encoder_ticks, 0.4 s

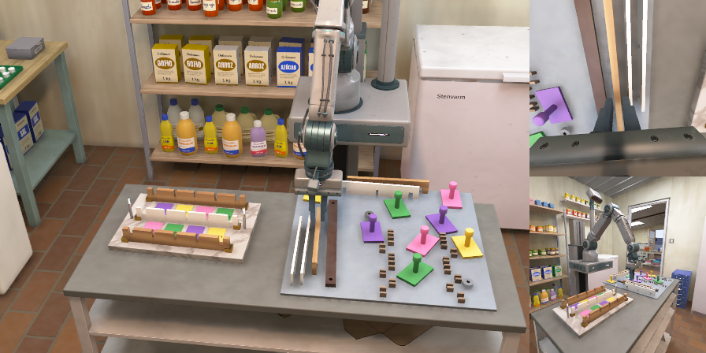R joints 0 40 -2 109 3 32 -5, 546 -15 73, -1 0 -100, 2 -100 0, 14. Torso joints 422. Base. Camera 1835 69 1009, -83 -14 -54, -14 99 -3
2046,2500,2021,3284,2077,2411,1991,14,422,0,0,2048

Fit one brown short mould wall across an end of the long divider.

2046,2504,2021,3285,2078,2405,1991,14,422,0,0,2048
